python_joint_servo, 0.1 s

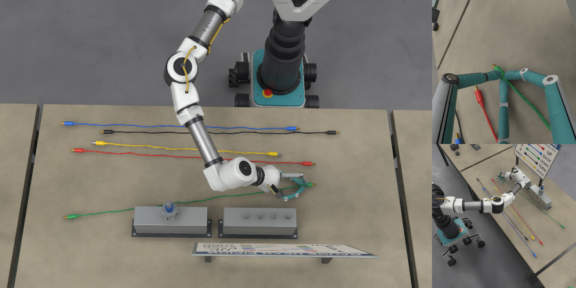R joints 92 34 -102 62 -35 65 -92, 681 5 12, -13 76 -63, 11 -62 -77, 5, tips 0 -12 199, 7 3 199, -7 4 199. Torso joints 219. Base. Camera 1345 -297 1703, -43 1 -90, -2 100 2
arm.servo_j([1.607, 0.590, -1.773, 1.081, -0.603, 1.127, -1.610])
arm.gripper.move(0.005)
arm.move_thumb(0.000, -0.012, 0.199)
arm.move_index(0.007, 0.003, 0.199)
arm.move_middle(-0.007, 0.004, 0.199)
torso.move(0.219)
base.move(0.000, 0.000, 0.000)

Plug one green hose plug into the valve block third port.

arm.gripper.move(0.000)
arm.move_thumb(0.000, -0.004, 0.197)
arm.move_index(-0.002, -0.001, 0.196)
arm.move_middle(0.001, 0.000, 0.195)
